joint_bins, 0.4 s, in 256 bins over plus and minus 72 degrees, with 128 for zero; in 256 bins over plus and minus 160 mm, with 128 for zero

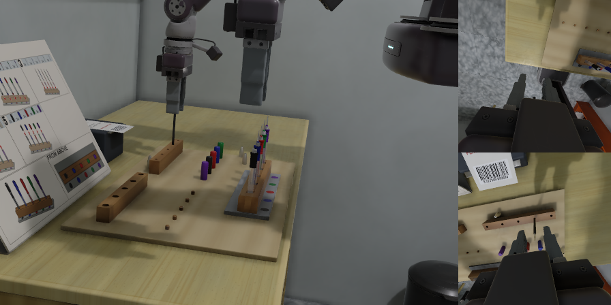R joints 0 66 15 55 0 45 -1, 583 -185 129, 0 0 -100, 2 -100 0, 34. L joints 25 12 32 111 0 25 -24, 345 320 256, 0 0 -100, 1 -100 0, 34. Torso joints 843. Base. Camera 256 1071 369, 15 -96 -25, -98 -17 9

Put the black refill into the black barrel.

128 128 128 128 128 128 128 1 128 128 128 128 128 128 128 92 128 128 128 128
